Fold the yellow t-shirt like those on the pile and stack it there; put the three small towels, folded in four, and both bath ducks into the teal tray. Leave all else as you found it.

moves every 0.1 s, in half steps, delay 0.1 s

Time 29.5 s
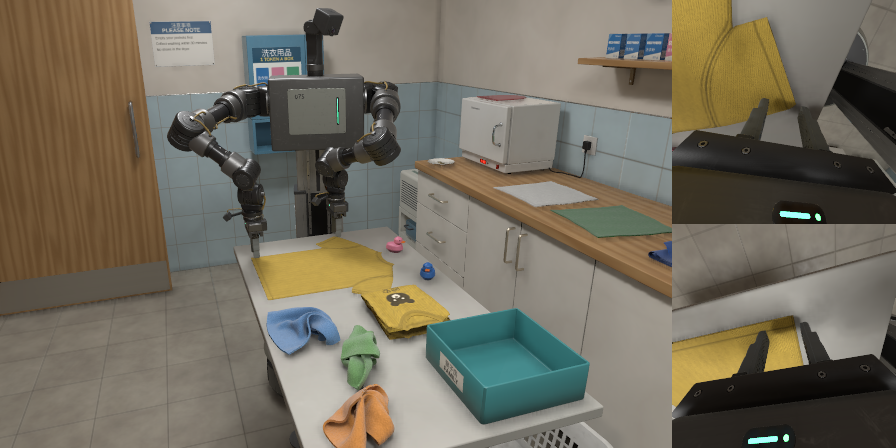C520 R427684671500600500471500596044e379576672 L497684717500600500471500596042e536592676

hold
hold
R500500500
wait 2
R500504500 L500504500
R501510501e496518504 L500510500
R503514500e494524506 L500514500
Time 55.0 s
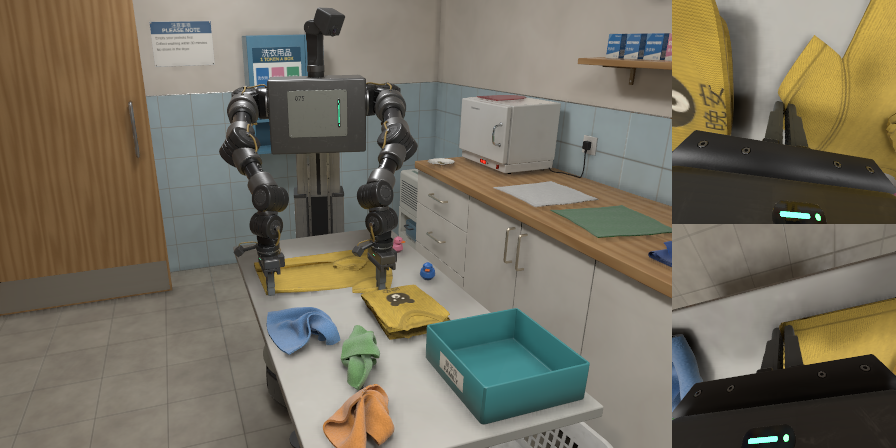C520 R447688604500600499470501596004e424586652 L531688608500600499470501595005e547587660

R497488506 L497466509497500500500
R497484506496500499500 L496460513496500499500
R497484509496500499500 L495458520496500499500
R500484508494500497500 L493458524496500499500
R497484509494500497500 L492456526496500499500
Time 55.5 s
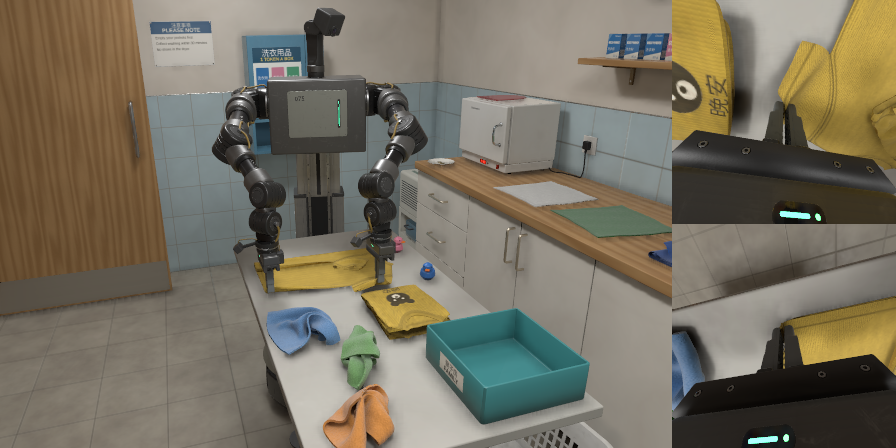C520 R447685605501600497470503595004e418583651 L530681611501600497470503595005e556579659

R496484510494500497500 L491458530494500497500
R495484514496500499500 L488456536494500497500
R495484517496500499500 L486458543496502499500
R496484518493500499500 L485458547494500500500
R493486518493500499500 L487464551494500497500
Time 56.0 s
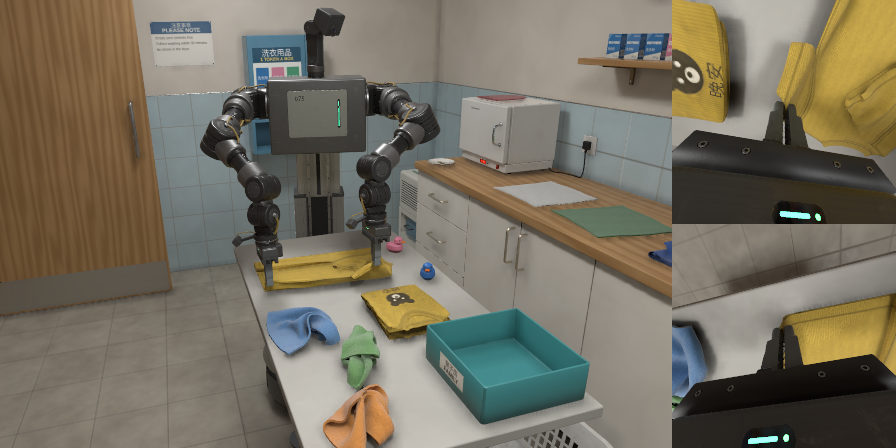C520 R446682608502600493470507595004e409579651 L528671618502600492470508595005e565571660

R493488521494500497500 L482468555494500497500
R490488521494500497500e463482503 L481474560494500497500
R492490523494500497500 L478478563493500499500
R493492524493500499500 L480484564494500497500
R492498526493500499500 L480494564496500499500
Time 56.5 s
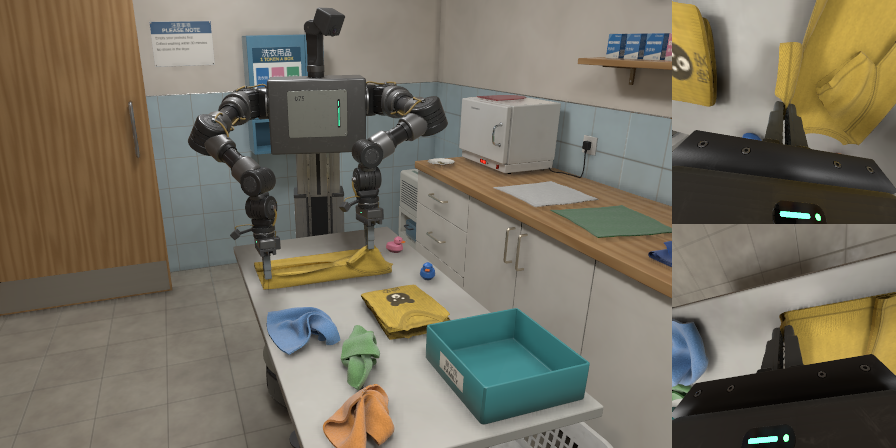C520 R444678613504599487471514595004e400575651 L523663632504599486470514594005e571566661

R493500524493500496500 L480500564494500497500
R492502523494500497500 L480508564494500497500
R492504523494500497500 L478514563494500497500
R493506521493500499500 L480520558494500497500e465506491
R493508521493500499500 L482524555493500499500e456500491
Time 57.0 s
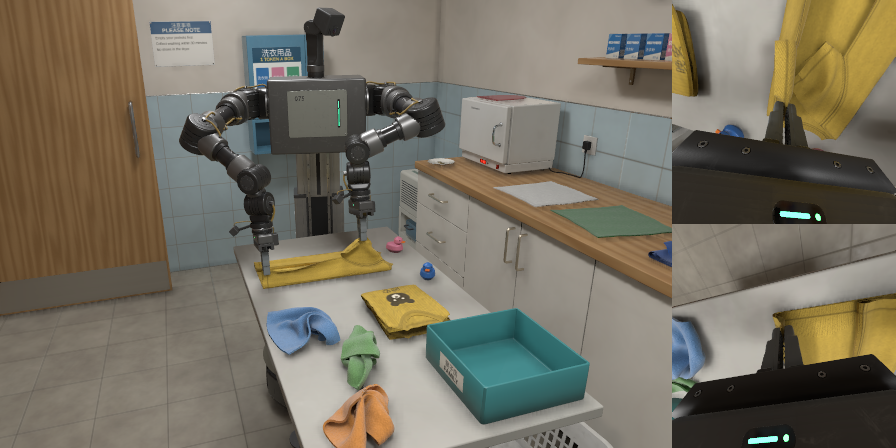C520 R443678619506598481471520594004e393575653 L518663648506598481470520593005e568567660

R495508520494500497500 L485530550e456506494
R495510517494500497500 L487534545496500499500
R496512516494500497500 L486536540496500499500
R496514513493500499500 L488538536494500497500
R496514510 L491538530494500497500
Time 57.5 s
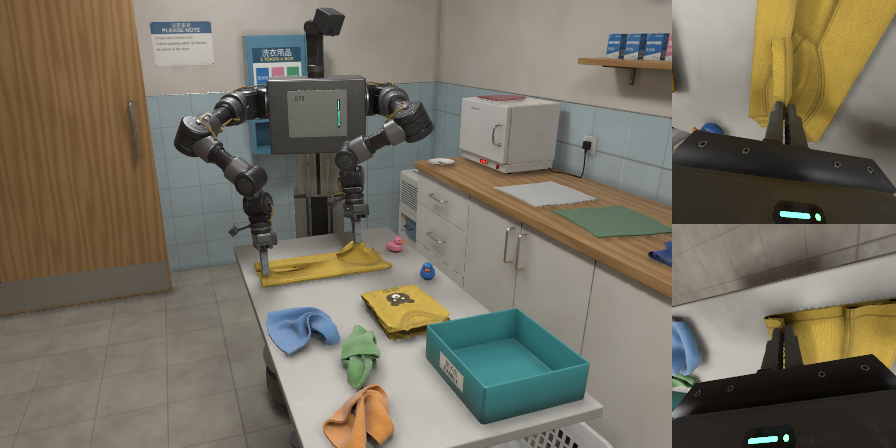C520 R441680623508597476472525592004e388577655 L515670660507597476471525592005e558571658

R499514510496498499500 L493538527494500497500
R497512509496500499500 L495536520496500499500
R499512507496500499500 L496534516496500499500
R499510504496500499500 L497532511
R500510503496500499500 L496528510496502499500
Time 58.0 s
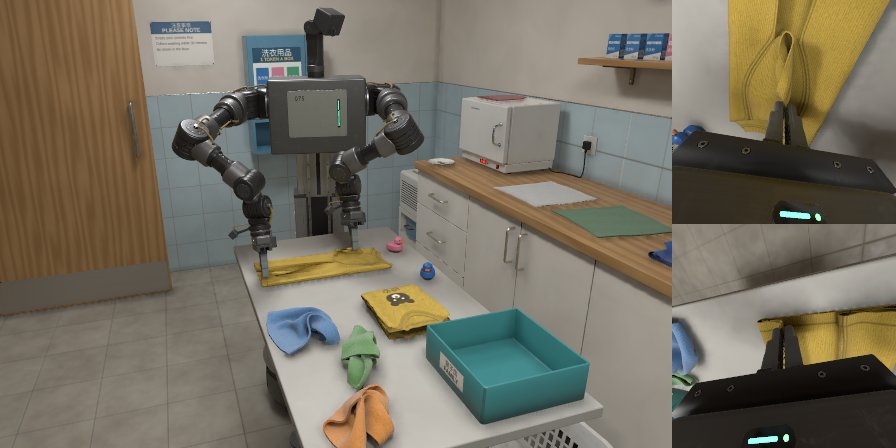C520 R441684625509596472472529591004e386580656 L513679665509596472471529591005e551580659

R499506501 L499518507
hold
hold
hold
hold
hold
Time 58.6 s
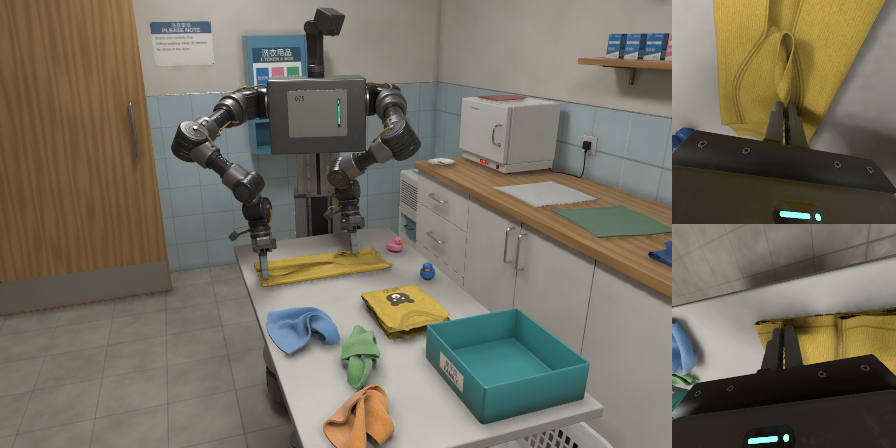C520 R441685626509595470472531591004e385581656 L512683667509595470472531591005e549584660

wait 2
R499500507509500503510 L500500506510498504509
R496498513520500505524 L497500511518498507523
R496498516524500507500 L495498514523500508500
R496498516526500508525 L495498517526502508520
R495498520524500510500e531486488 L495498517526500508500
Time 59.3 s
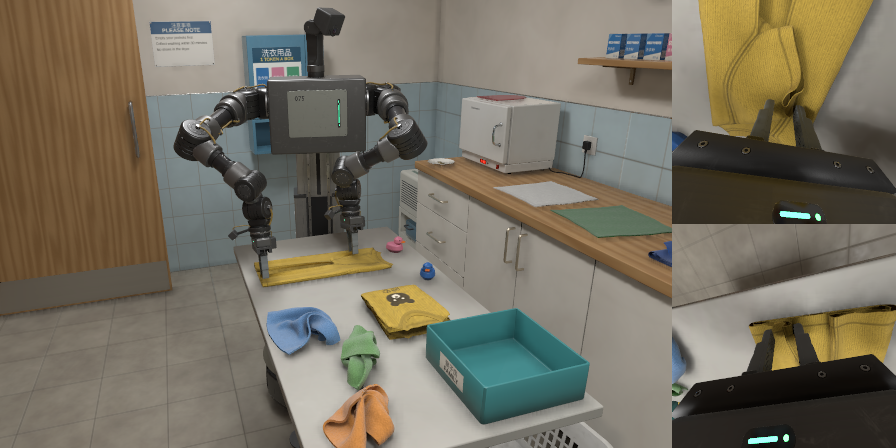C520 R440685627507598480471521593028e388580655 L512683668506598480470521593028e554583660

R493496518523500508500 L493498518523500508500
R493496518517500505500 L493498521517500505500
R495498520511500503500 L493498524511500503500e503498500
R493498521507500501500 L492498526507500501500e496498499
R490498521506500503500 L490498524504500501500e496500499
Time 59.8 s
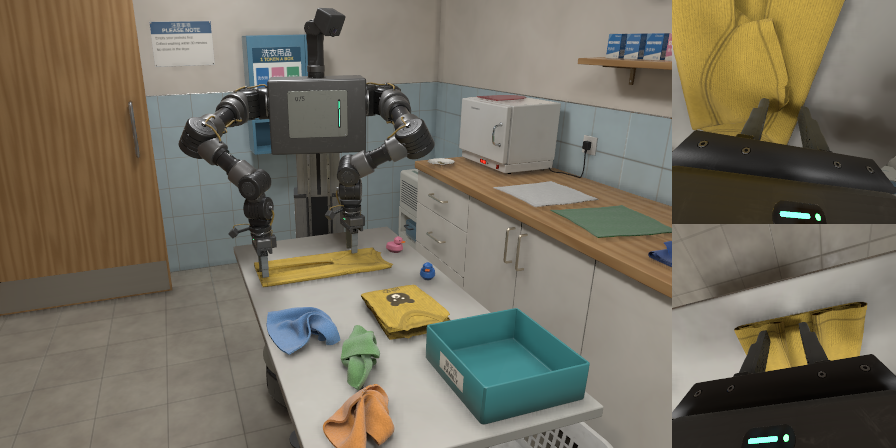C520 R439684632502600496470504595042e392578653 L510683674501600497470504595042e560583660

R492498520506500503500 L490498524506500503500e497502500
R495494520 L493496524
R496480516 L496488518
R496462510 L496478513
R497448509 L497468509
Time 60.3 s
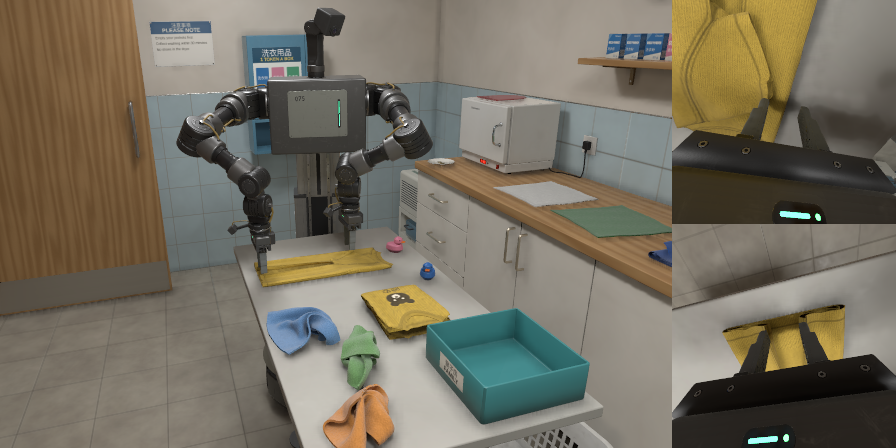C520 R437682637500600499470501595042e391577654 L509681679500600499470500595042e559583660

R496444513 L497466509
R497450517501502501500 L499464510
R499460521501506501500 L499464507
R505466530501510499500 L499464504500502500500
R509470537501512499500 L500468503503506500500
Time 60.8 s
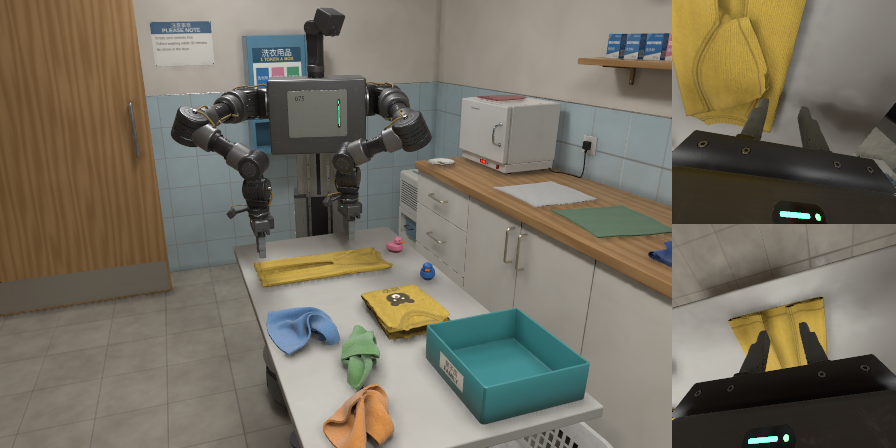C520 R437670641500600499473501596042e387569654 L508672681500600499470501595042e558577659

R519470546500512500500e506478497 L501470501501510499500
R528472555501512501500 L504472501500514500500
R536476563501512501500 L507472501500516500500
R542480569501512501500 L511474500500514500500
R546484573500510500500 L511478500500514500500
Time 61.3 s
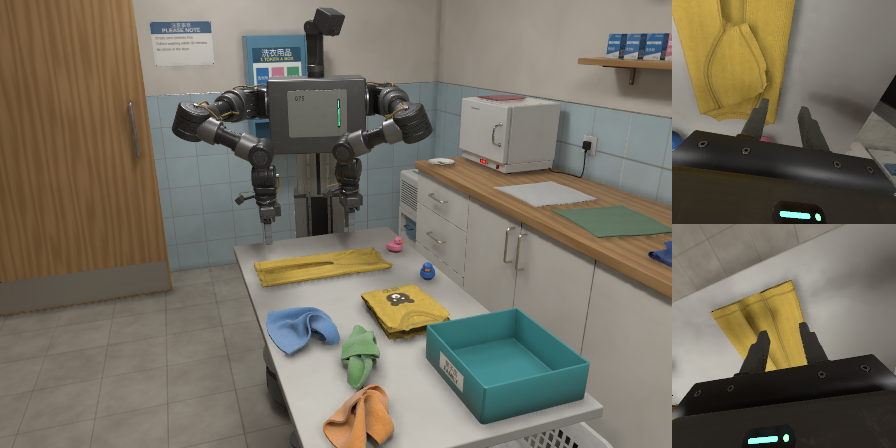C520 R443664653500600500483500599042e388565653 L509665681500600500480500598042e559571658

R548488577500510500500 L513482498500514500503
R549490576500510500500 L514486500500514500500
R551492574500510500503 L514488497500512500500
R545496569503508500500e572504492 L513490496500510500500
R538500559503508500500 L511494497500508500500
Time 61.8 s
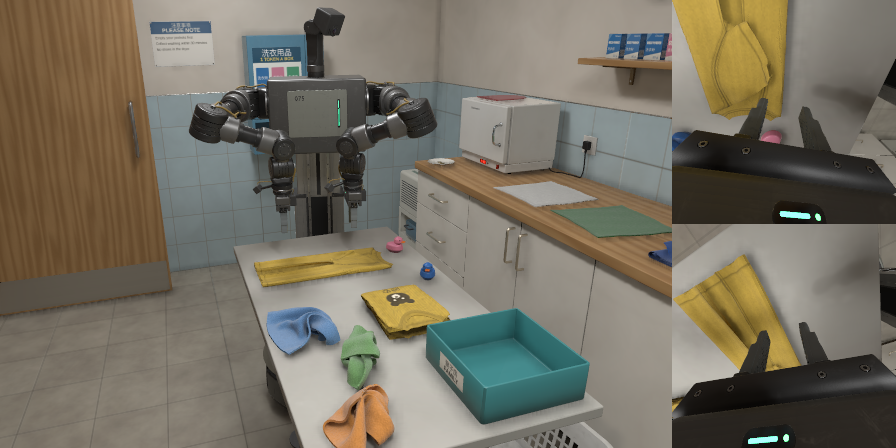C520 R454661671500600499491501600042e402566650 L512661681500600500490500600045e562567659

R523500536
R510500515500502500500 L503500500500502500500
hold
hold
hold
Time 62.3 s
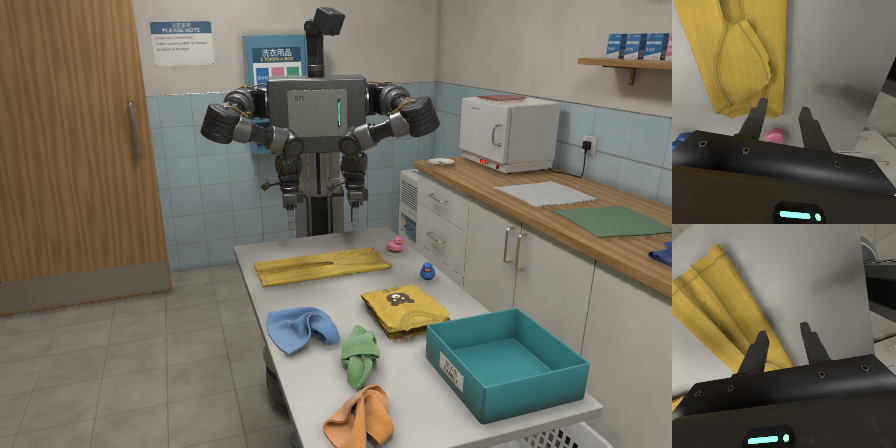C520 R458661677500600500494500600045e411567649 L513661680500600500493500600045e564566659

hold
hold
B500500498
B500500493
R499500501 B498500485
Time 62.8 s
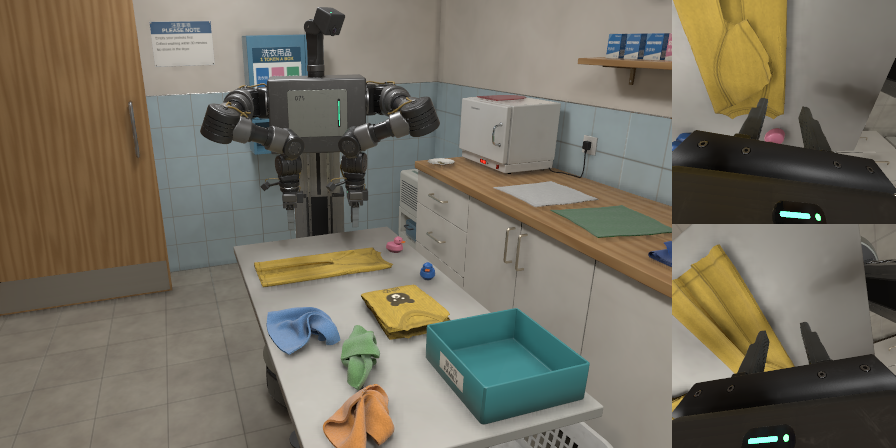C520 R458661677500600500494500600045e411567650 L513661680500600500494500600045e564566659

B497500477
L496498501 B495500469
B494500460
B493500453
B493500447
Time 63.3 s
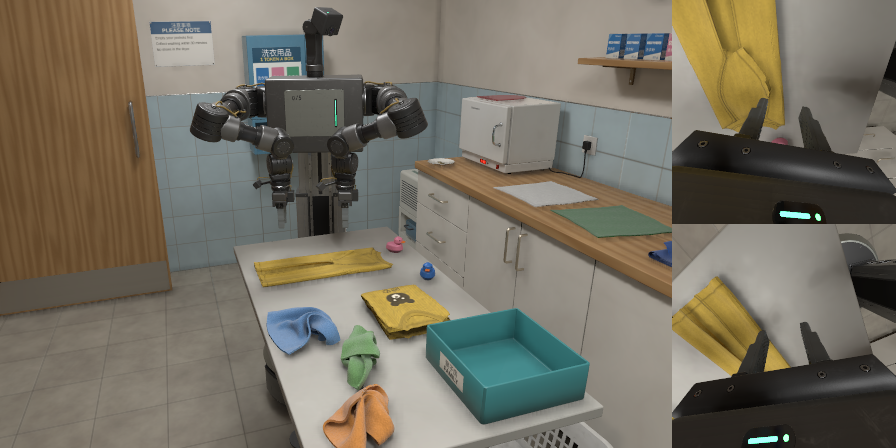C520 R449661682500600500505500600045e401567658 L504661679499600500504500600045e553566654

R497500500 B492500440
B491501435
B489501429
L499500501500502500500 B489501426
B488501421
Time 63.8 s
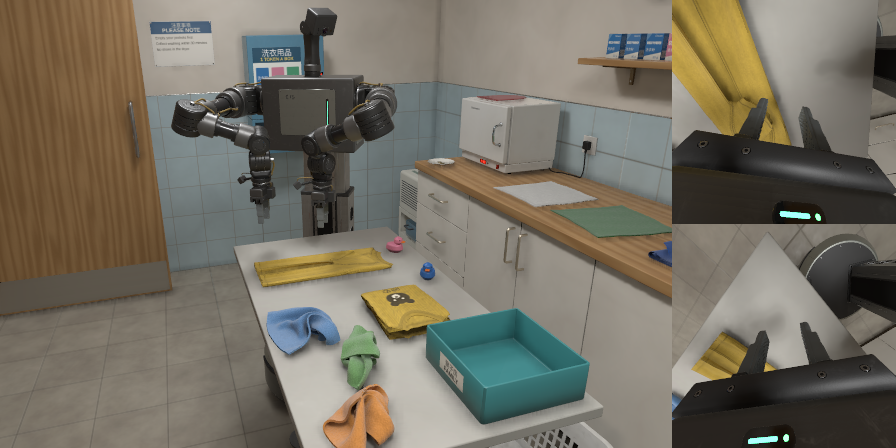C520 R430661696500600500528500596045e379567683 L483661681500600500527500596045e527566645

B488501419
L500500500 B487501415
B488501415
B488501413
B488501413
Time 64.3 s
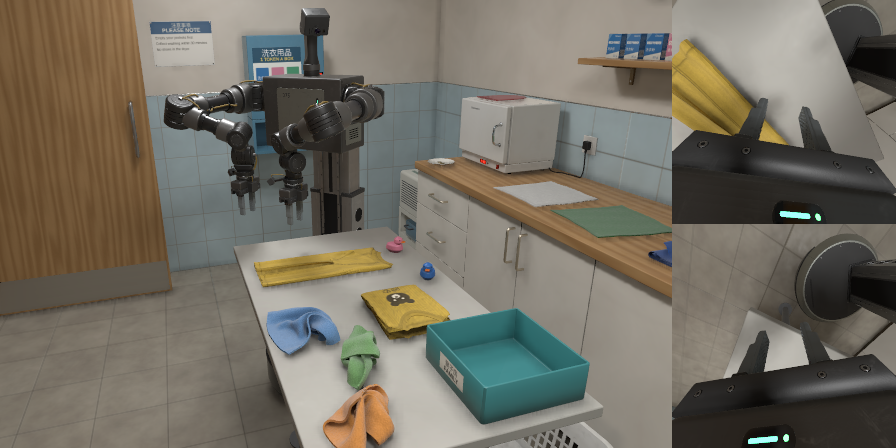C520 R413661721500600500555500583045e359567723 L458661690500600500556500583045e490566643

B487501414
B487501415
B488501416
B489501420
B489501424
